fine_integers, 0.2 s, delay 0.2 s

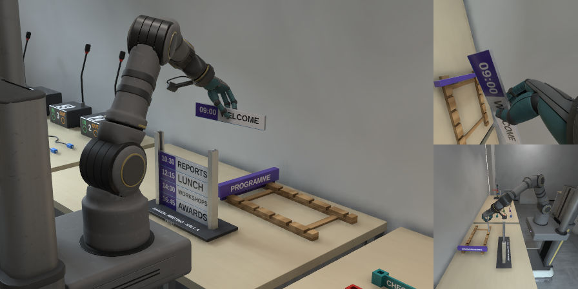R 548 188 285, 13 -46 -88, 97 22 3, 3, tips 13 31 104, 20 46 105, 5 47 105. Base. Camera -556 -958 698, 65 70 -30, 74 -68 1
54786,18756,28545,16993,21107,-3934,343,1261,3076,10423,1956,4649,10497,525,4709,10510,0,0,0

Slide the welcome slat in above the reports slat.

45992,22298,28227,19273,19445,-4631,0,1352,4179,10030,1814,3980,10222,459,4189,10278,6,-6,-1
